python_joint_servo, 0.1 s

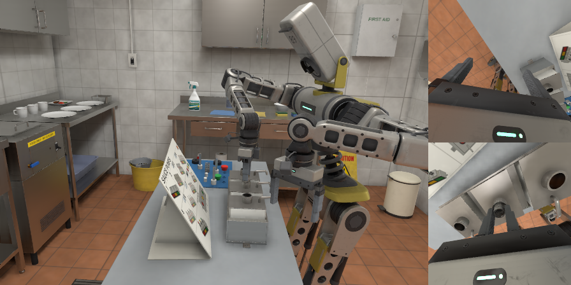R joints 106 9 -114 110 -81 65 123, 331 13 165, 0 0 -100, -46 -89 0, 23. L joints 124 93 -118 126 -88 95 66, 310 380 233, 1 0 -100, 55 -84 0, 110. Torso joints 465. Base. Camera 629 1033 607, -16 -94 -29, -99 16 2
right.servo_j([1.853, 0.155, -1.991, 1.918, -1.415, 1.127, 2.140])
right.gripper.move(0.023)
left.servo_j([2.161, 1.620, -2.061, 2.191, -1.538, 1.663, 1.159])
left.gripper.move(0.110)
torso.move(0.465)
base.move(0.000, 0.000, 0.000)

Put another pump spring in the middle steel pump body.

right.servo_j([1.850, 0.152, -1.995, 1.918, -1.421, 1.124, 2.145])
right.gripper.move(0.018)
